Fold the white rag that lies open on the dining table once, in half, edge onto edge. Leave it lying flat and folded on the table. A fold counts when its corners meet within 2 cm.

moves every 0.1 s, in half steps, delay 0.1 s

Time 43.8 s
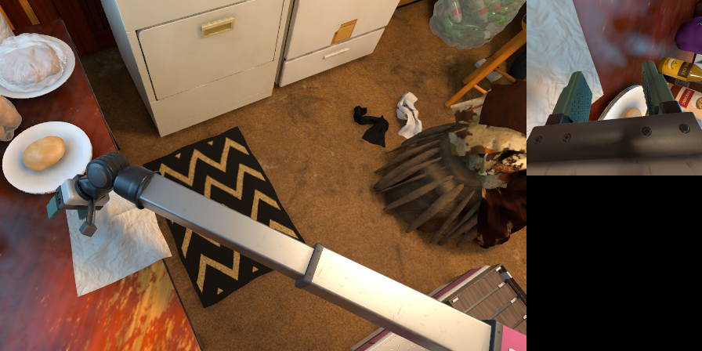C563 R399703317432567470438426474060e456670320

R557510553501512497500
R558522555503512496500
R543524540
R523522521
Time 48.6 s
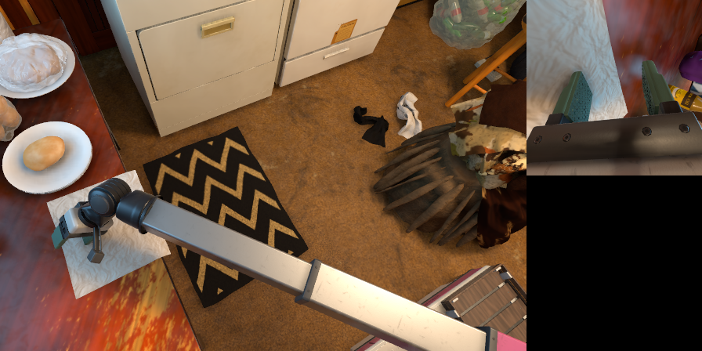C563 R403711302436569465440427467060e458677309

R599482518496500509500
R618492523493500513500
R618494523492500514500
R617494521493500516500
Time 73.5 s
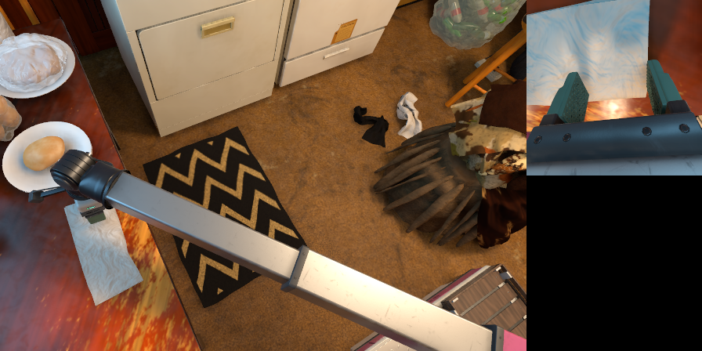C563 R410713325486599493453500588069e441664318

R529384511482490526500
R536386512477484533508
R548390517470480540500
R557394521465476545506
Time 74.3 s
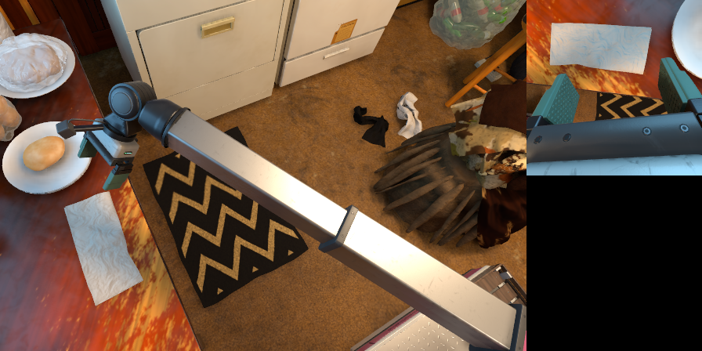C563 R428670332450569449430502571094e474639344

R518478504489492513500
R507490501
hold
hold
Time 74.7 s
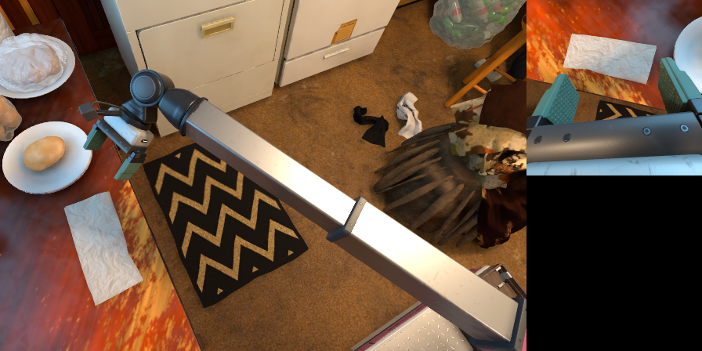C563 R432665333446558439425500566094e480639350

hold
R502496499
hold
R502498499
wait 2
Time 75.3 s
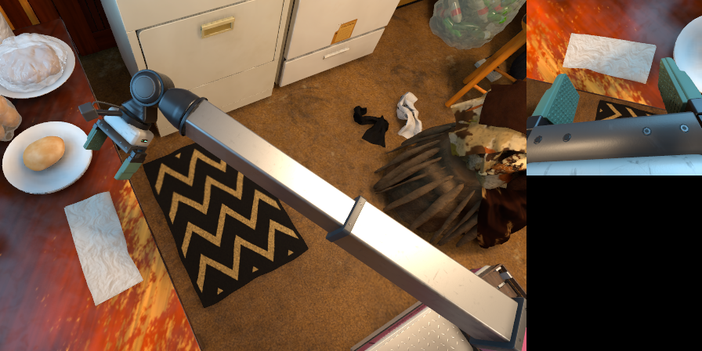C563 R432666334446558439425500566094e480640350

hold
R503494498
hold
hold
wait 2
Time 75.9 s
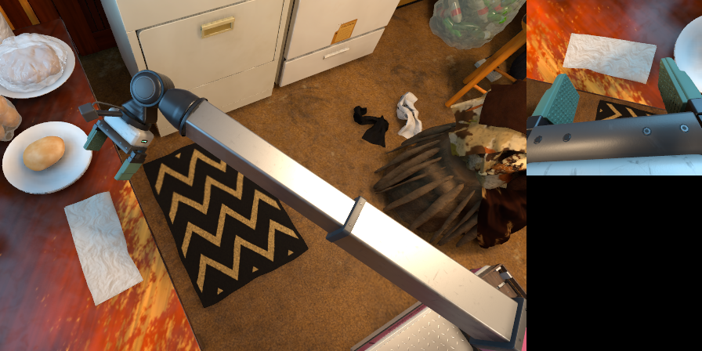C563 R432666333446558439425500566094e480640350

hold
hold
hold
hold
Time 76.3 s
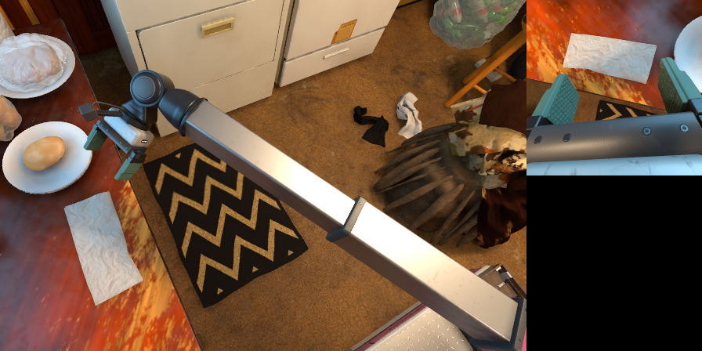C563 R432666333446558439425500566094e480640350

hold
hold
hold
hold
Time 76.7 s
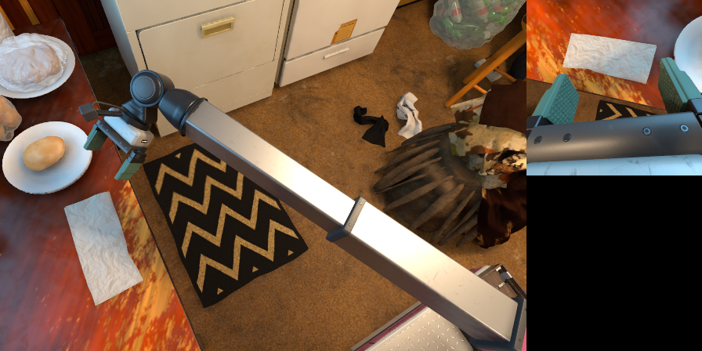C563 R432666333446558439425500566094e480640350

done
